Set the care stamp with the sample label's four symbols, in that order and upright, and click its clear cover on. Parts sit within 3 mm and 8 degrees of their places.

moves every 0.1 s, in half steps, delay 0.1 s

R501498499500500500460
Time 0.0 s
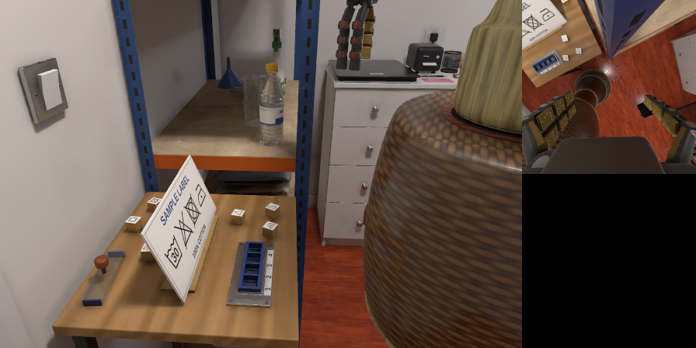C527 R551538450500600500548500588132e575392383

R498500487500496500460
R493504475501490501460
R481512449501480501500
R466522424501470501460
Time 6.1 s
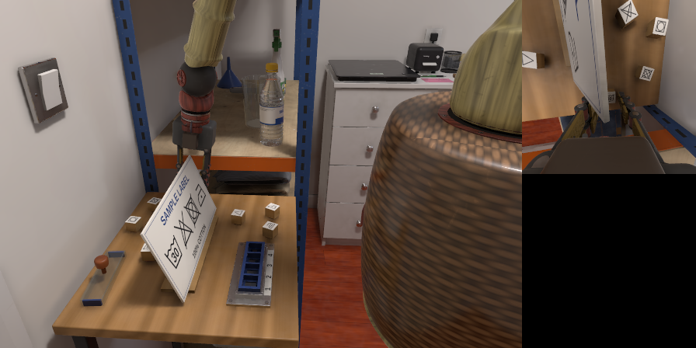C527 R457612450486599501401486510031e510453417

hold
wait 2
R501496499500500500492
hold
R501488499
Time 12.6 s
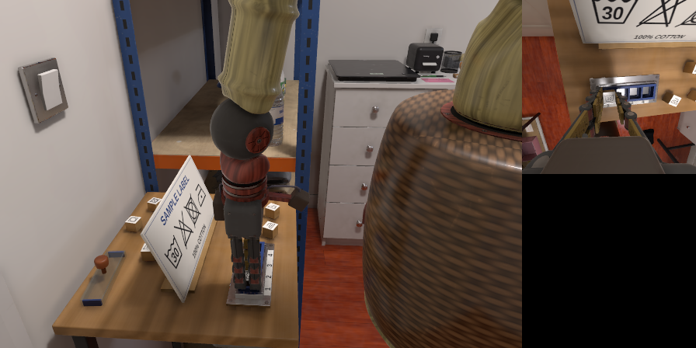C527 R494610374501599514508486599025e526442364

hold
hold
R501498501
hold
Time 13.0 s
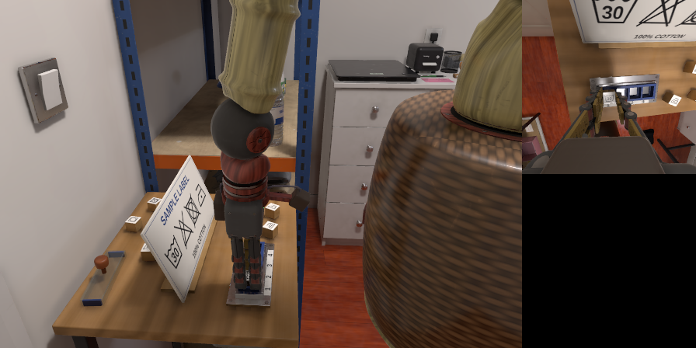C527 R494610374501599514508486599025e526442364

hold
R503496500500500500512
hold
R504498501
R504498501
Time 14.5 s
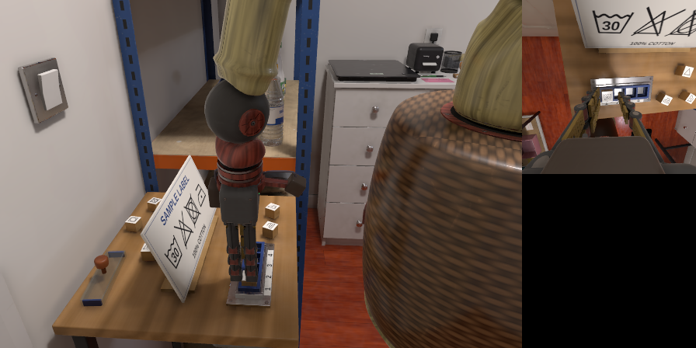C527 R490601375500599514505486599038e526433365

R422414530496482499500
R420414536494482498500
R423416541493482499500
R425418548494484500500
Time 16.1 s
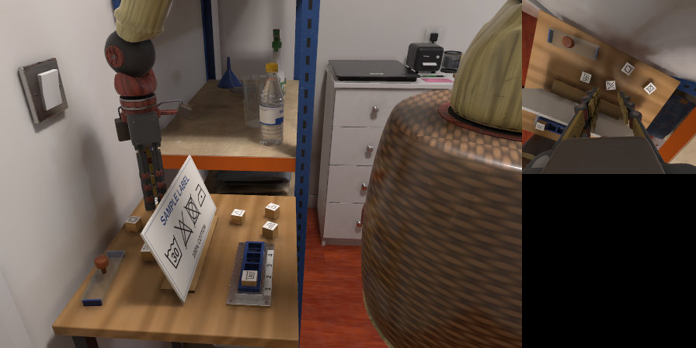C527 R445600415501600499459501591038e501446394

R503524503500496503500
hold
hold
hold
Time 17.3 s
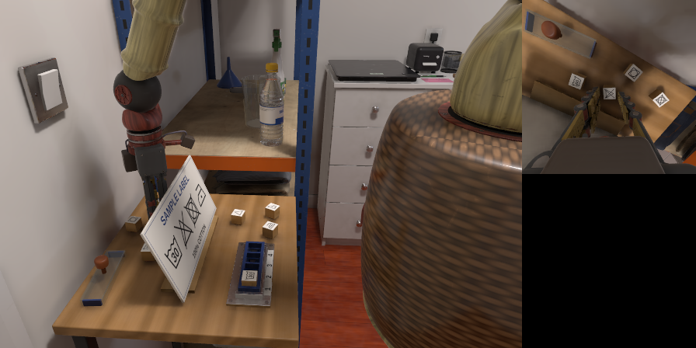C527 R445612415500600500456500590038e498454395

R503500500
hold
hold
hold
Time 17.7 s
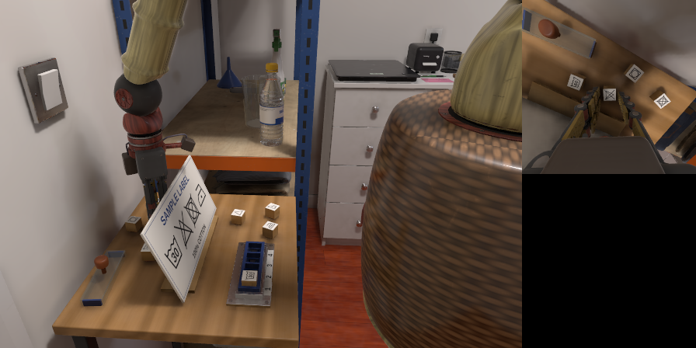C527 R445612415500600500456500590032e498454395

hold
hold
hold
R503496500500500500493
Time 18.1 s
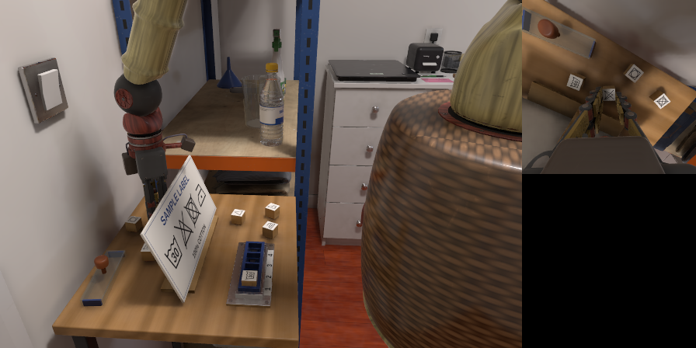C527 R445612415500600500456500590025e498454395

R503496500500500500504
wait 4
R504496501
hold
hold
hold
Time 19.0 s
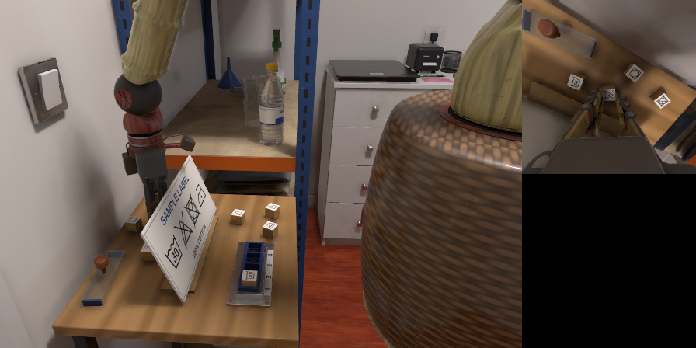C527 R445612415500600500456500590025e498454395

R500486500
R497472500
R494448500
R497432500499498499500
R500412500499492499500
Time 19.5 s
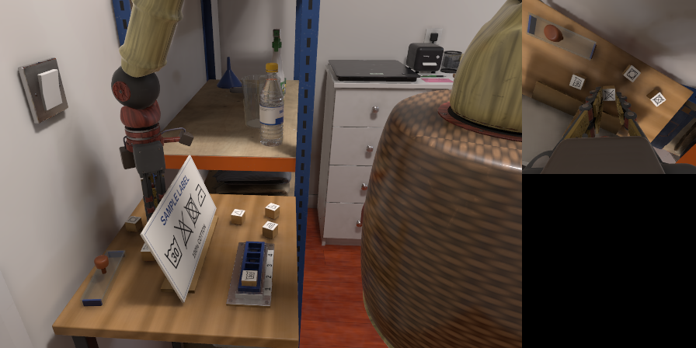C527 R444606415499600500456499590025e500448394

R507400498500486500500
R515390495500476500500e540432485
R522386490499468499500e547430480
R536392481500464497500
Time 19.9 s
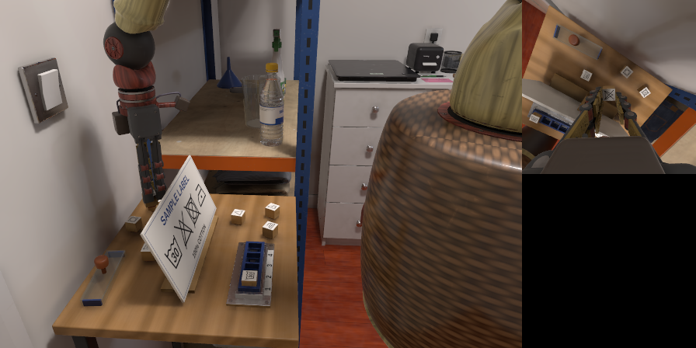C527 R445586414499600500445499584025e510433390

R551402470500462497500
R573432457500462497500
R588460449499462499500
R597500445499462499500
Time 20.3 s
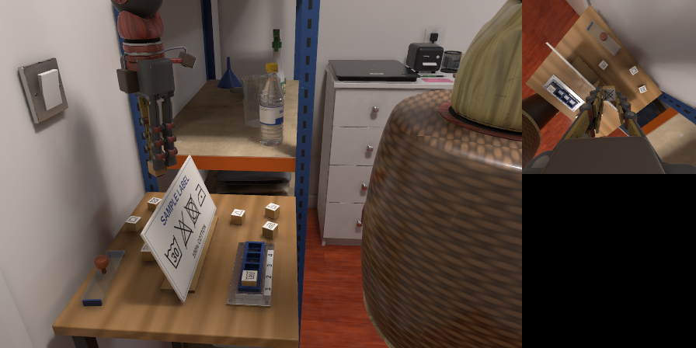C527 R456569407499600500426499567025e522418384

R593530446499460499500
R588558449499462499500
R581572454499462499500
R579580456500462500500
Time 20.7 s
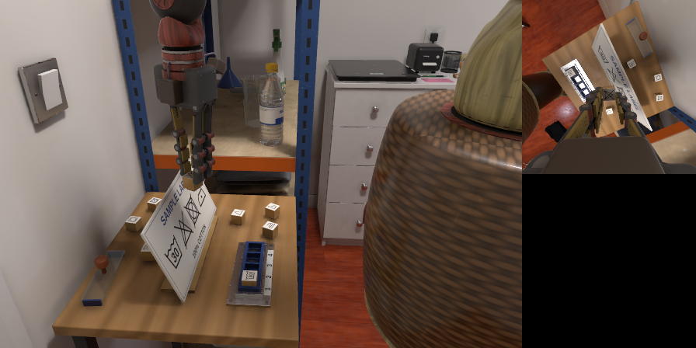C527 R473577396500600500411500545025e526419380

R579582456500462500500
R578580454500464500500
R573576457500466500500
R559568467500472500500
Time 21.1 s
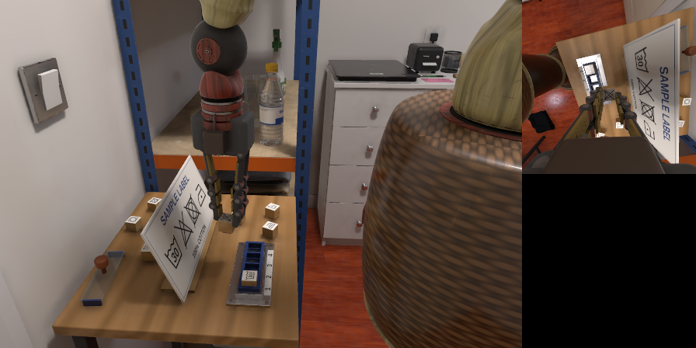C527 R489594387500600500402500520025e522427378

R541558478499480501500
R521540489499490501500
R510524498
R501508501
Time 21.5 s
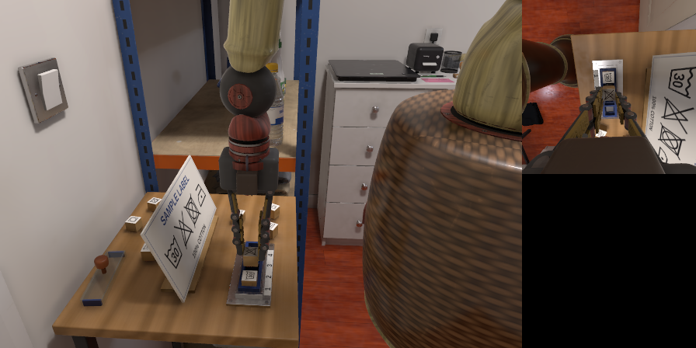C527 R495605383500600500400500508025e518434378

hold
hold
hold
R501500501
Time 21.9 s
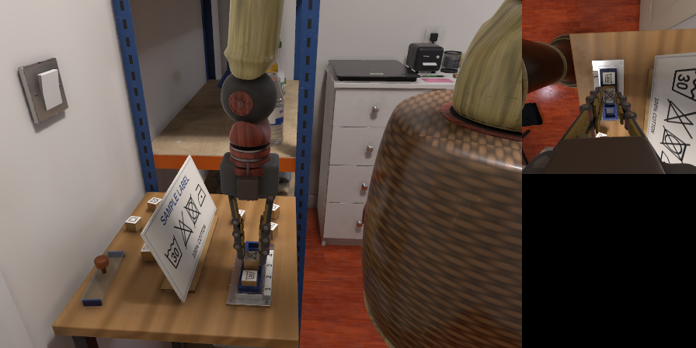C527 R495606383500600500400500508025e518434378

R501504501
R501506501500502500500
R501506501
R501506501
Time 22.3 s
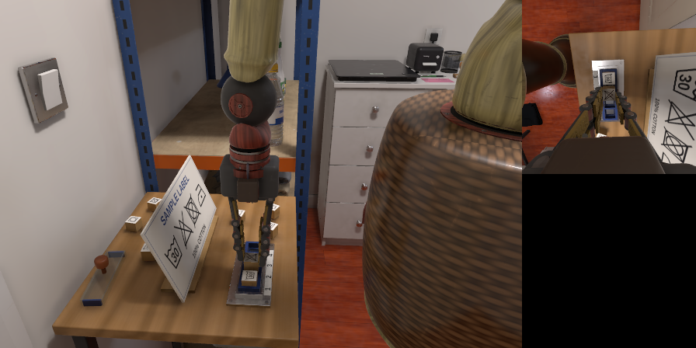C527 R495607383500600500400500509025e517436378

R503508500
R503508500
R503508500
R503506500
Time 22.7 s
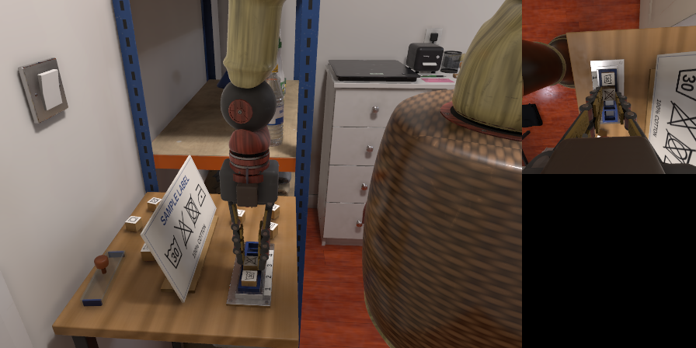C527 R495609383500600500400500509025e516438379

R501506501
R501504501
hold
R503496500
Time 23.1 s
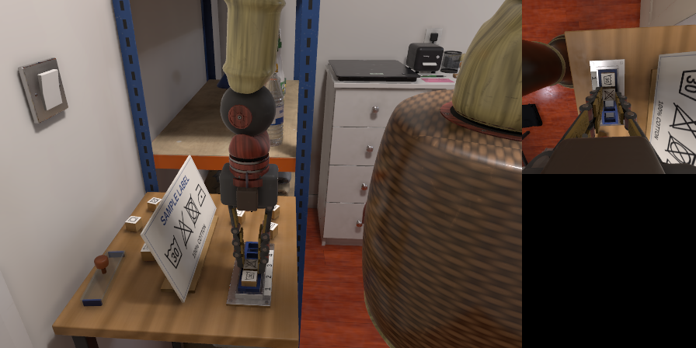C527 R495611383500600500400500509025e515439379

hold
hold
hold
hold
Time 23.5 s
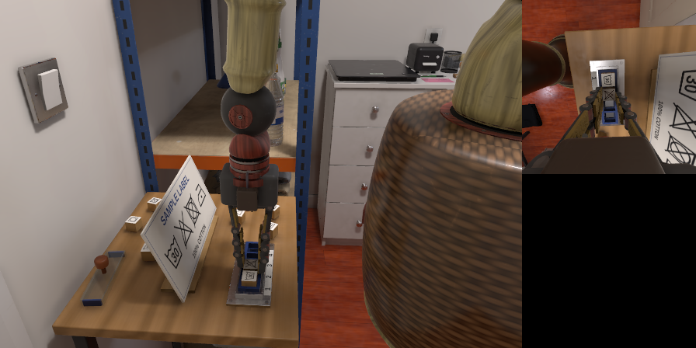C527 R495610383500600500400500509025e515439379

hold
R501498501500500500513
hold
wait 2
R504496501
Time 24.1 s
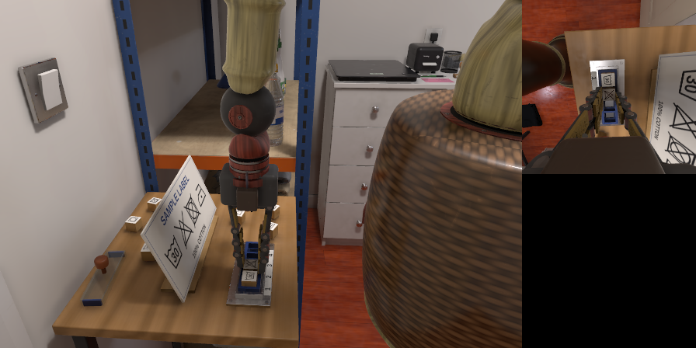C527 R495611383500600500400500509030e515439379

R504496501
hold
hold
R503488500
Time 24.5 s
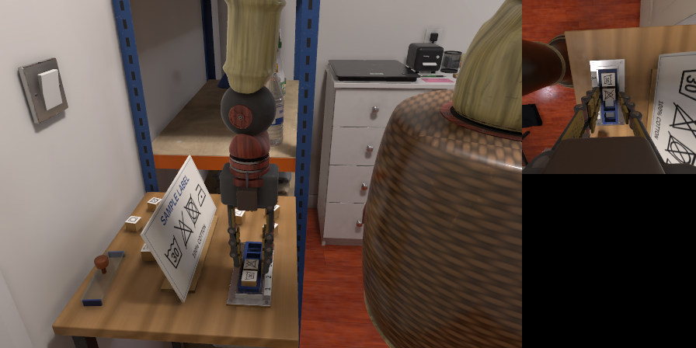C527 R495610383500600500400500509038e515439379

R500478503
R492458512
R483444522500502500500
R464430538500506500500
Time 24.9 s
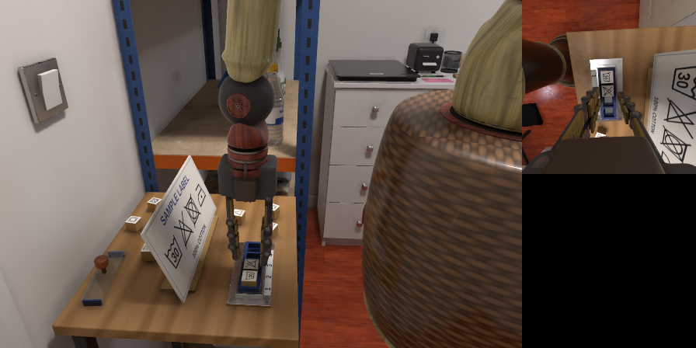C527 R493603385500600500400500509038e519433379

R451424553500508500500
R439420563500508500500
R436420566500508500500
R436420566500510500500
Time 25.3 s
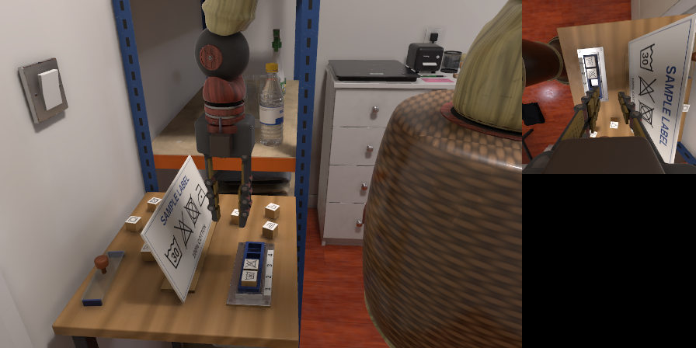C527 R482588397500600500401500515038e523424383

R439422566500510500500
R435430568500510500500
R431442572501510499500
R424462580501510499500
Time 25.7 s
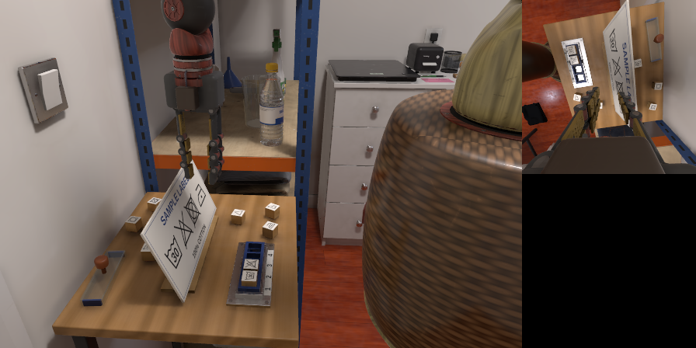C527 R468575410500600499402500522038e524419387

R421480583500508500500
R420498584501508501500
R421510583501510501500
R429532574501510501500
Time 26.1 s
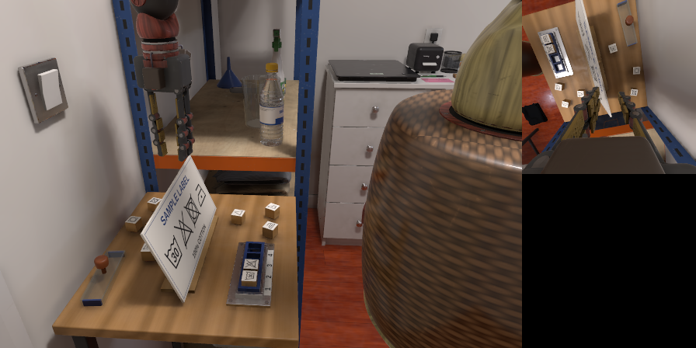C527 R451574427501600499404501528038e515427396

R440554565500510503500
R455580548501508501500
R466596539503508503500
R473604530503508503500
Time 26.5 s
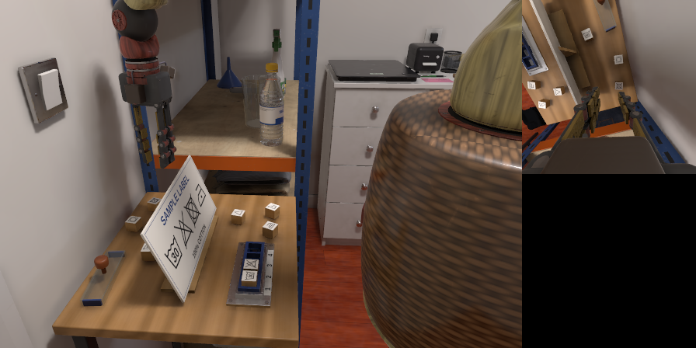C527 R440588439501600499406502534038e505443404

R477598525502510504500
R484576518
R491550510500504503500
R496522504
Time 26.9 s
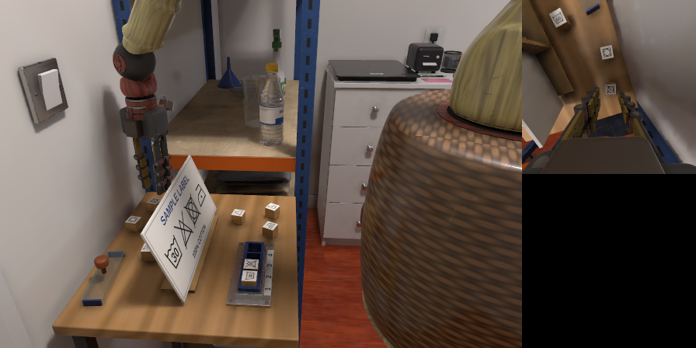C527 R436605443501600499408501538038e499458409

hold
R503496500501500501500
hold
hold
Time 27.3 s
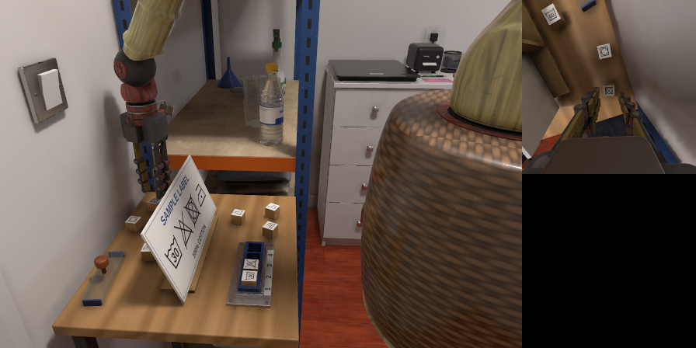C527 R436606443500600500408500539038e499458409

R503506500
R504516498
R505524497
R504524498
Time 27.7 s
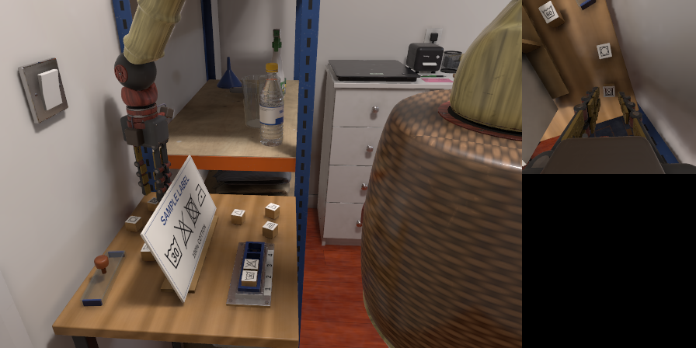C527 R436609443500600500408500539038e498461409

R503518500
R501510501501500501482
R501502501
R504500498500500500500
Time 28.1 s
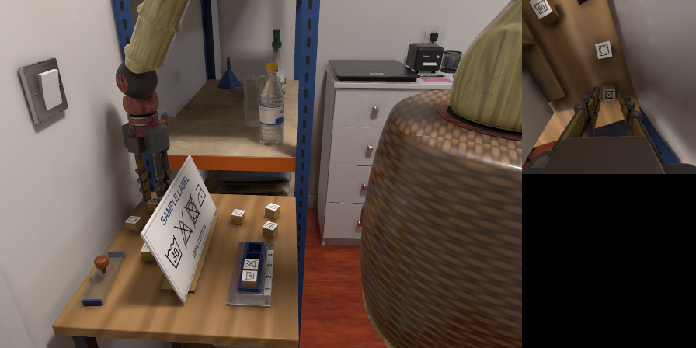C527 R436612443500600500408500538038e497463409

R503498500
hold
hold
hold
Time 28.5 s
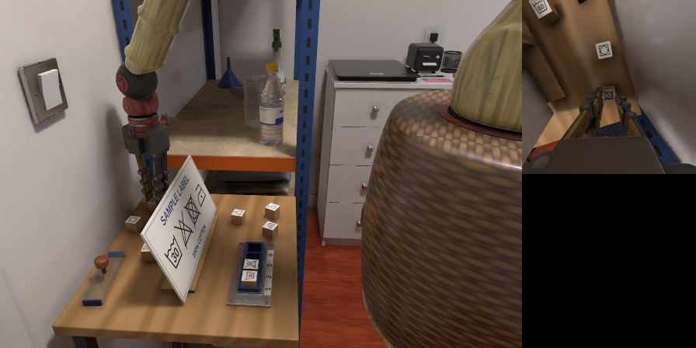C527 R436613443500600500408500539025e497464409

hold
R503496500500500500493
R503496500500500500504
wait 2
R504488501
R506476500
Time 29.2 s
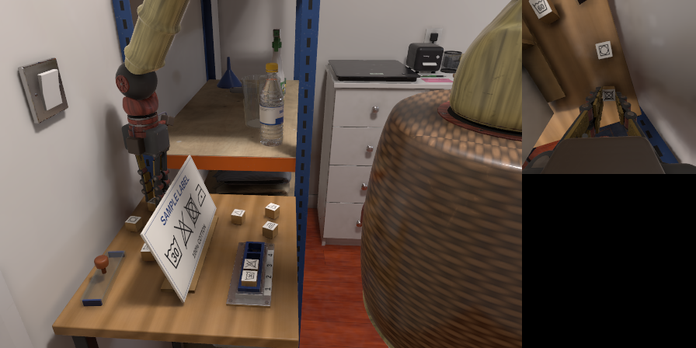C527 R436613443500600500408500538025e497463409

R510452495499498501500
R515430489500496500500
R524408482500494500500
R531396474500492500500
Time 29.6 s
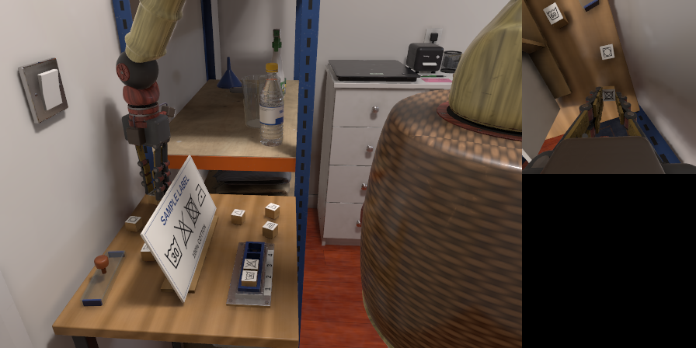C527 R438603441500600500407500537025e501452407

R535390472499492499500
R536390471499490499500
R543398466499490499500
R551408457499490499500
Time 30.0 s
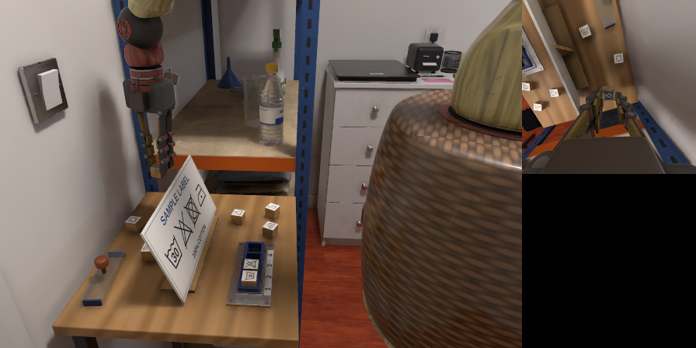C527 R445581435499600500405499531025e511433400

R566428446498492496500
R577450437500492497500
R582480431499490499500
R584504430499490499500
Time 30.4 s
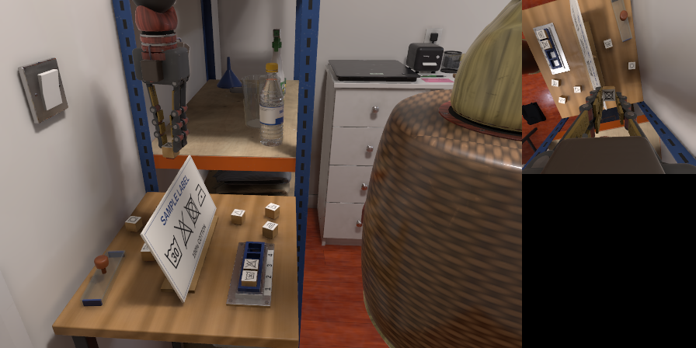C527 R458569424499600501403499525025e522419392

R581532433497490497500
R577554437499492499500
R574566440499492499500
R573568442500490500500
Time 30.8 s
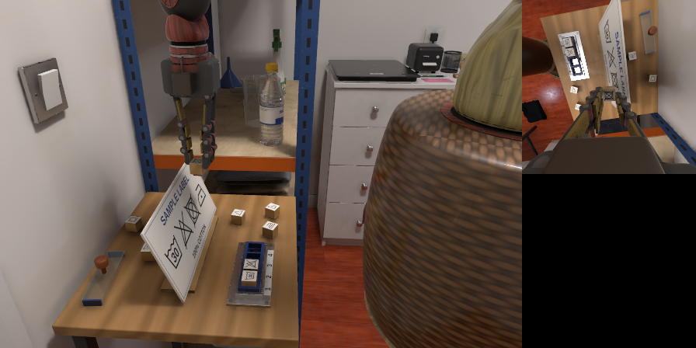C527 R473577410500600500402500519025e525419387

R571568440500490500500
R571570440500490500500
R569568443500492500500
R565568448499492501500
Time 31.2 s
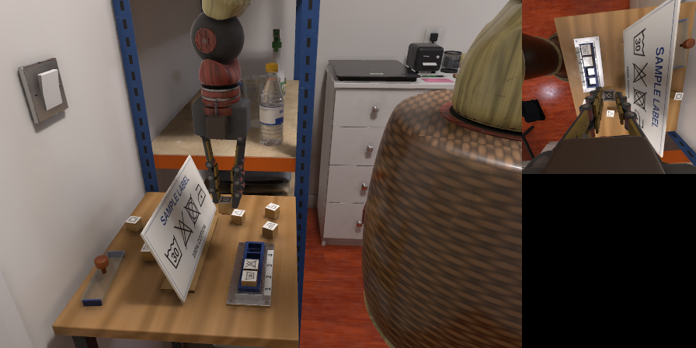C527 R487591398500600500401500512025e522425384

R551562460497494500500
R537552474
R519536488500498500500
R508522497
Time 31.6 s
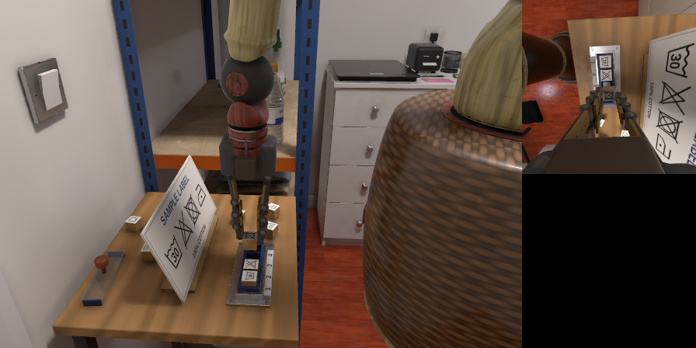C527 R496604391500600500400500509025e518433384

R503508500
hold
hold
hold
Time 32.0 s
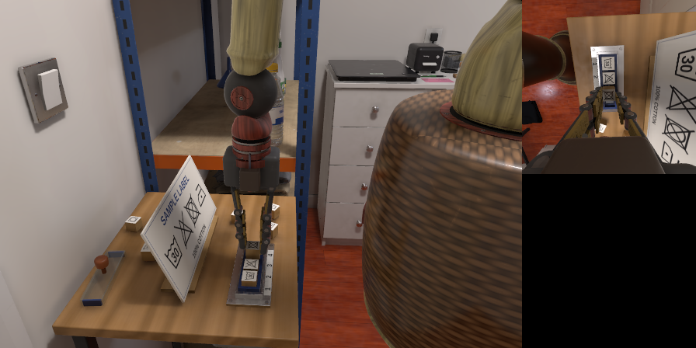C527 R496606391500600500400500508025e517434384

R501502501
R500506503
R501510501
R501508501
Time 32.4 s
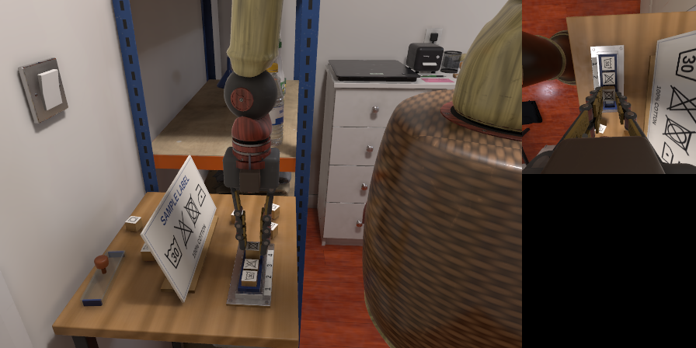C527 R496607391500600500400500508025e516436384

R503510500
R503508500
R503510500
R501508501
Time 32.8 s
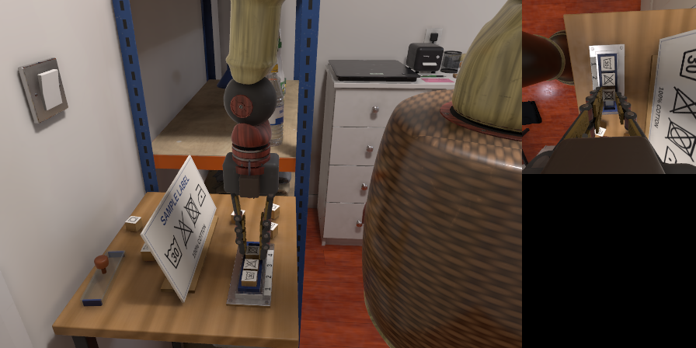C527 R496610391500600500400500508025e515438385

hold
hold
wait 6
R503496500500500500513
hold
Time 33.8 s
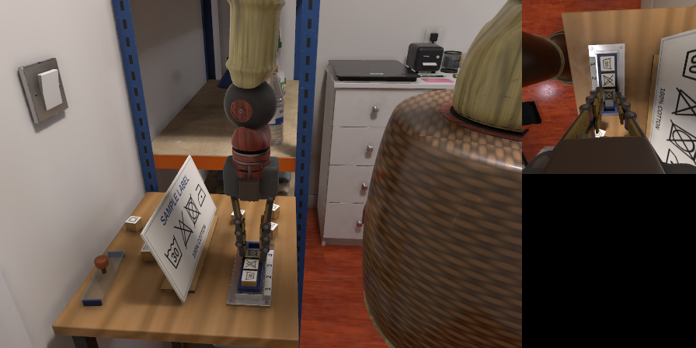C527 R496611391500600500400500508025e515439385

hold
R503498503
hold
hold
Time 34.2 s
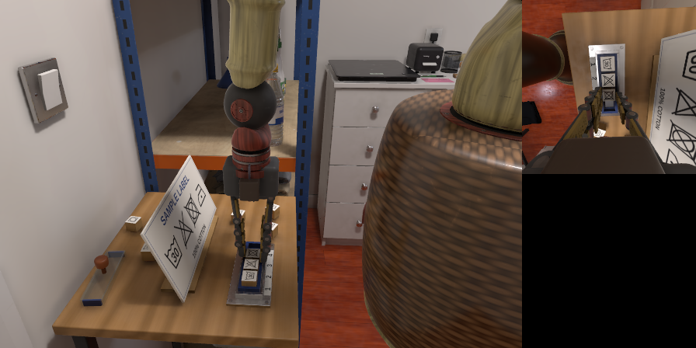C527 R496611391500600500400500508035e515439385

hold
hold
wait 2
R503488500
R501480501500502500500
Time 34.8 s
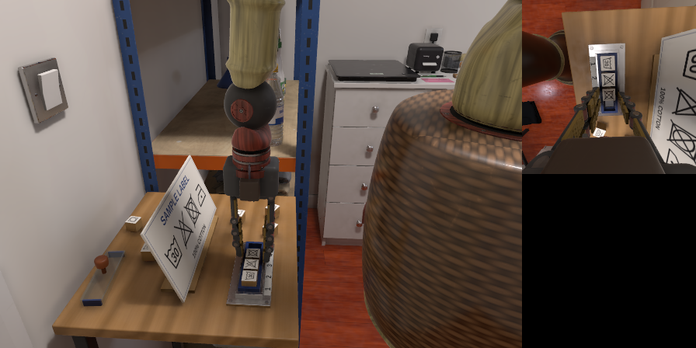C527 R496610391500600500400500508038e515438385

R503470508499512501500
R507468517499524501500
R512474532500542500500
R517484544500560500500
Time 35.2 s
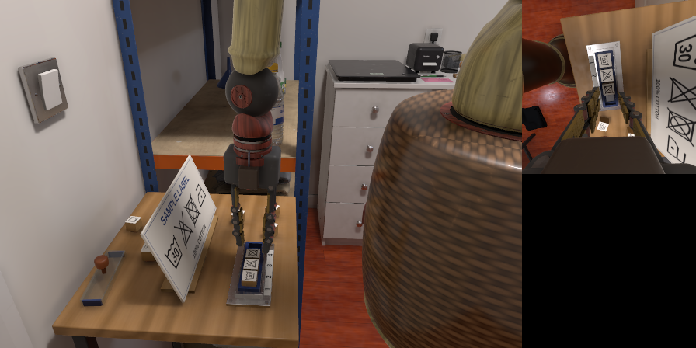C527 R497605394500600500403500524038e518433386

R517494553500572500500
R518498556500576500500
R518498556500576500500
R519498554500578500500
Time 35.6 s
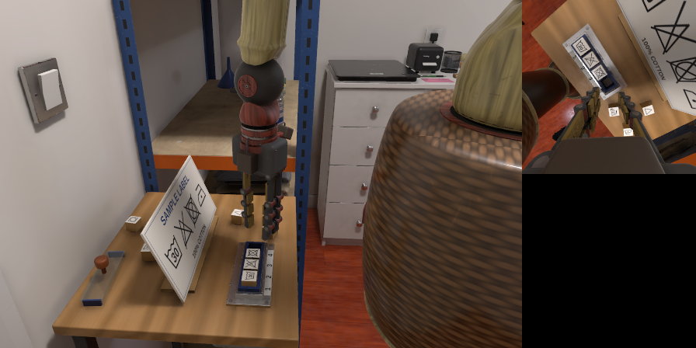C527 R500604405500600500428500569038e521433395

R519500554500578500500
R520500555500578500500
R519500557500576500500
R518498556501576499500
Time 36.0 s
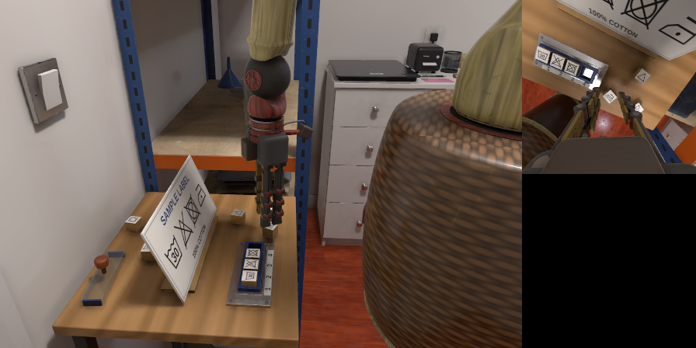C527 R503605416499600499475500597038e524434403

R518500556501576499500
R518500556500578500500
R517500553500576500500
R519498548500570500500
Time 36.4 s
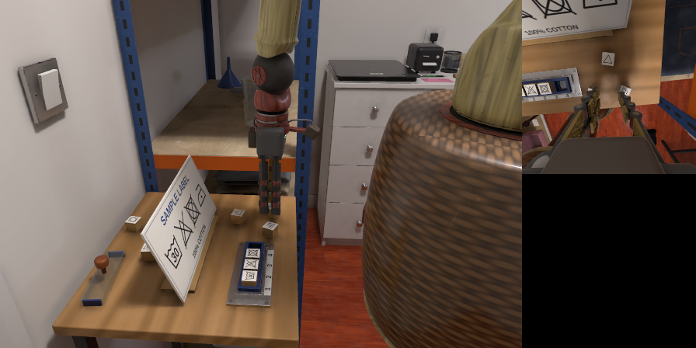C527 R506605427500600499528501596038e527435411

R512498538503552500500
R510498525503534500500
R505498510500518500500
hold
